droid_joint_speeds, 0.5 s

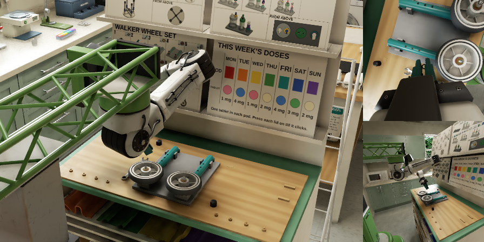R joints 15 106 -112 121 -95 93 -12, 652 117 108, 23 -45 -86, -90 -44 -1, 12. Torso joints 428. Base. Camera -693 -661 1059, 80 38 -47, 43 -90 1

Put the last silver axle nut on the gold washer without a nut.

[0.03, 0.03, 0.04, 0.40, 0.24, 0.08, 0.67, 1.00, 0.000, 0.000, 0.000, 0.000]
